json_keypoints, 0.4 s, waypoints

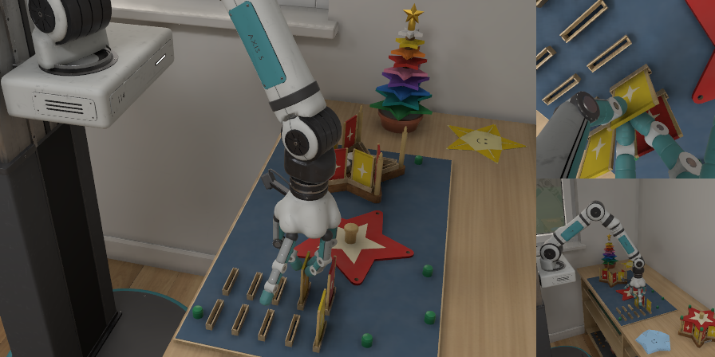R 543 -194 852, 0 0 -100, 100 -1 0, 8, tips 0 -12 147, 112 -36 129, 7 10 147, -7 10 147, -112 -37 130. Base. Camera 691 -1012 1561, -21 81 -54, 97 25 0
{"arm": {"points": [543.7, -194.0, 972.2, 529.2, -193.8, 852.3, 557.2, -194.1, 852.2], "thumb": [0.0, -11.5, 146.5], "index": [112.4, -36.3, 129.4], "middle": [7.2, 9.8, 147.0], "ring": [-7.4, 9.9, 147.0], "little": [-112.4, -36.7, 129.6]}, "base": [0.0, 0.0, 0.000]}

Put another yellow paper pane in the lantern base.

{"arm": {"points": [543.7, -193.9, 972.4, 533.2, -193.8, 852.4, 553.2, -194.0, 852.3], "thumb": [0.0, -7.5, 146.1], "index": [112.1, -36.6, 129.7], "middle": [3.8, 5.1, 147.0], "ring": [-2.9, 4.2, 148.0], "little": [-112.3, -36.8, 129.6]}}
